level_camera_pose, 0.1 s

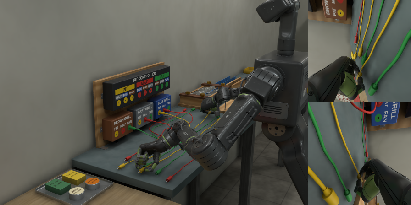R 320 640 1980, 28 72 64, -91 0 40, 2, tips 18 34 106, 19 59 108, 6 44 67, -10 40 60, -21 40 54. L -49 641 1258, -38 71 -60, 85 1 -53, 2, tips 18 -34 106, 19 -59 108, 7 -44 68, -9 -40 60, -21 -40 54. Base. Camera 653, 0 28 96, 100 0 0
R580660745528572564409500540002t500500500i500500500m500500500r500500500l500500500 L488660564462571440585501447002t500500500i500500500m500500500r500500500l500500500 B500500500

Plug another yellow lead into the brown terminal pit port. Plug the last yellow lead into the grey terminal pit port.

R578649743525572565407500536000t500504498i500496497m500500497r500501498l500501498 L488654566457571444580501440000t500496499i500505498m500500497r500499498l500499498
